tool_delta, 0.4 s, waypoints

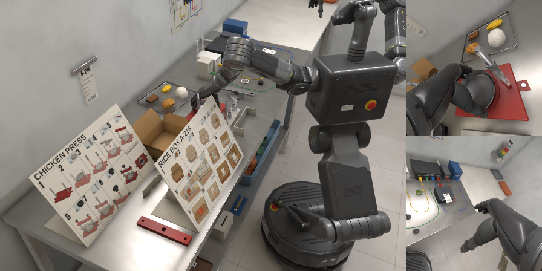R 533 639 1684, 0 100 0, -17 0 99, 96, tips 15 -12 123, 21 106 124, 4 106 125, -13 107 122, -28 104 102. L 13 986 1389, 0 100 0, 99 0 -11, 96, tips 15 13 122, 21 -110 123, 4 -106 126, -12 -101 122, -28 -100 104. Base. Camera 1031, 0 64 77, 100 0 0

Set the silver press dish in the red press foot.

R499500500500500500500 L500500508500500500495t500484503i499516505m500506501r500502500l500499500
